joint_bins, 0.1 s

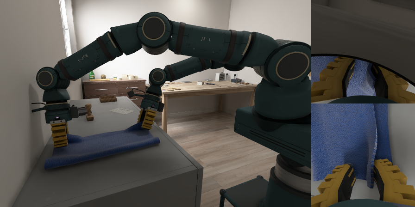R joints -51 98 34 39 -29 53 -22, 313 509 871, -22 38 -90, 98 7 -21, 28. L joints 56 55 -24 48 1 66 28, 294 787 867, -21 -1 -98, 98 7 -21, 28. Torso joints 115. Camera -236 679 1107, 90 -36 -25, -37 -93 0

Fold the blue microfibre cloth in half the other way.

127 127 126 124 126 129 127 76 128 125 132 125 132 129 127 76 128
